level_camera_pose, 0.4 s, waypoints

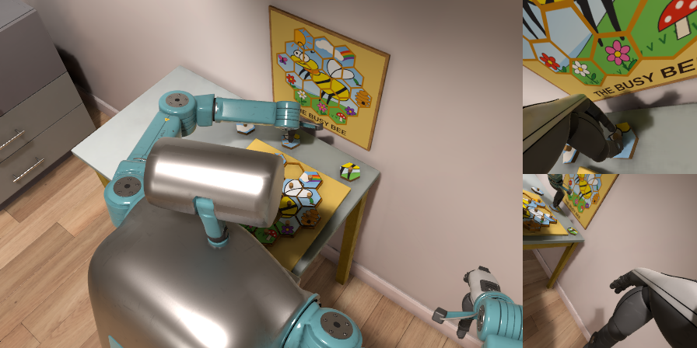R 358 912 338, 0 100 0, 39 0 92, 96, tips 15 -12 123, 21 106 124, 4 106 125. L 31 1072 943, 0 100 0, 4 0 -100, 9, tips 15 -30 124, 15 -64 125, 7 -43 74. Base. Camera 1104, -4 80 60, 100 5 0
R589728335500600500539500592096t500500500i500500500m500500500 L508768486500600500504500400009t500500500i500500500m500500500 B500500500

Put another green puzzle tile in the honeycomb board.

L508769486500600500503500400002t500496501i501504500m499500500
